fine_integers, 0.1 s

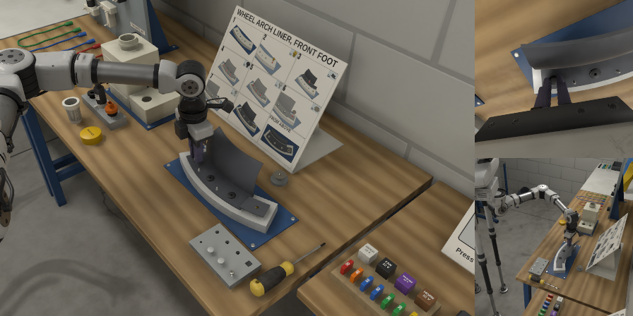R 742 -91 46, 1 1 -100, -52 -85 -1, 12. Base. Camera 1 -598 814, 67 35 -66, 46 -89 0
74213,-9074,4649,-30167,8446,-45,1241,0,0,0

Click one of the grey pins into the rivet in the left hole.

74126,-9120,4649,-30179,8443,-32,2642,9,-5,0
